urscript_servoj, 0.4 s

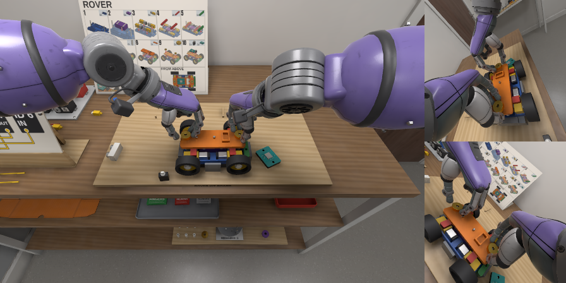R joints 124 43 -102 121 53 -64 69, 501 -66 907, 0 -1 -100, 94 35 -1, 25, tips 15 25 124, 24 65 126, 6 65 125, -10 41 59. L joints 120 47 -97 107 93 -48 -9, 500 66 905, -1 2 -100, -38 92 2, 25, tips 15 -24 124, 24 -65 126, 6 -64 126, -10 -40 60. Torso joints 380. Base. Head 0 50. Camera 179 0 1255, 64 0 -77, 0 -100 0
servoj([2.1574, 0.7546, -1.7797, 2.1192, 0.9178, -1.1175, 1.1990]) # right
rq_move(190) # right
set_thumb([0.015, 0.025, 0.124]) # right
set_index([0.024, 0.065, 0.126]) # right
set_middle([0.006, 0.065, 0.125]) # right
set_ring([-0.010, 0.041, 0.059]) # right
servoj([2.0889, 0.8163, -1.6912, 1.8732, 1.6229, -0.8294, -0.1604]) # left
rq_move(188) # left
set_thumb([0.015, -0.024, 0.124]) # left
set_index([0.024, -0.065, 0.126]) # left
set_middle([0.006, -0.064, 0.126]) # left
set_ring([-0.010, -0.040, 0.060]) # left
set_torso([0.380])
set_base([0.000, 0.000, 0.0000])
set_head([0.0011, 0.8736])

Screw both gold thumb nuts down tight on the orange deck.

servoj([2.2155, 0.8178, -1.8523, 1.9512, 1.4570, -0.7293, 0.1967]) # right
rq_move(173) # right
set_thumb([0.015, 0.024, 0.124]) # right
set_index([0.024, 0.070, 0.126]) # right
set_middle([0.007, 0.069, 0.125]) # right
set_ring([-0.010, 0.040, 0.066]) # right
servoj([2.0773, 0.8078, -1.6873, 2.0894, 1.0058, -1.0215, 0.8981]) # left
rq_move(173) # left
set_index([0.023, -0.070, 0.126]) # left
set_middle([0.007, -0.070, 0.126]) # left
set_ring([-0.010, -0.040, 0.066]) # left
set_base([0.000, 0.000, -0.0001])
